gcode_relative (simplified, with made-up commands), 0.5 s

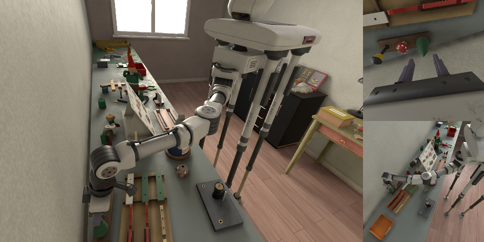R 959 163 143, 22 -9 -97, 38 92 0, 47. Base. Camera 989 536 716, -56 -62 -55, -78 62 9

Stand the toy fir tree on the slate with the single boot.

G91 G1 X1.2 Y-0.1 Z-8.9
